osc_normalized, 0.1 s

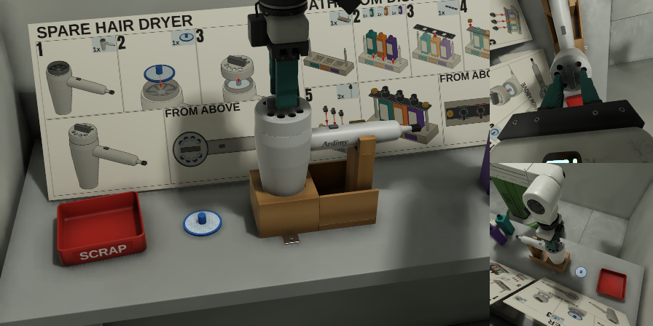R 501 -414 229, 1 1 -100, -3 100 1, 32. Camera 637 367 643, -8 -82 -56, -99 12 -4

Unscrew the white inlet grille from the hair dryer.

[0.000, 0.000, -0.009, 0.000, 0.000, 0.000, 0.97]
